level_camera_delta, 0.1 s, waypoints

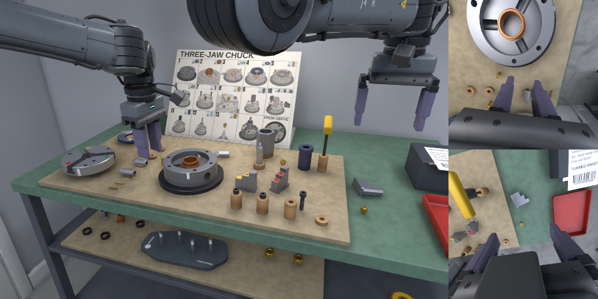R 310 196 528, 0 100 0, 94 0 -33, 94. L -185 294 629, 1 100 0, -45 0 -89, 34. Base. Camera 382, -1 43 90, 100 2 0

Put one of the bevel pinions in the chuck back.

R500500500500500500500 L456518503500478501500 B501500500
